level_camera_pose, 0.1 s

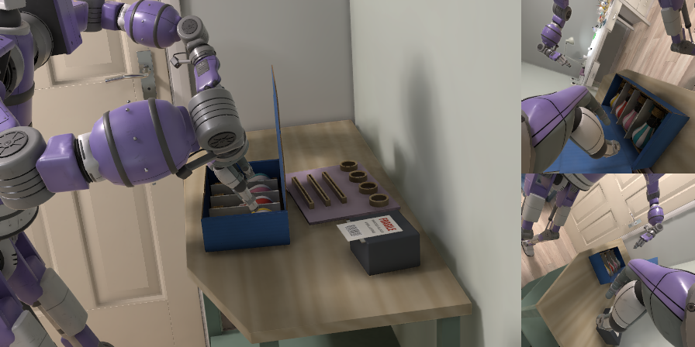R -72 544 1195, 39 91 16, -37 0 93, 18, tips 15 24 125, 15 70 126, 6 43 74, -10 40 66. L -138 603 1830, 48 87 -8, 13 2 99, 17, tips 15 -24 125, 15 -70 125, 7 -43 74, -10 -40 66. Base. Camera 815, -3 39 92, 100 9 0
R482636549539591516463500593018t500500500i500500500m500500500r500500500 L465651708548587492513502599017t500500500i500500500m500500500r500500500 B500500500

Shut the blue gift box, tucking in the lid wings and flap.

R483637549542589518463499593017m500499500 L467650708549587490516502599017r500500499
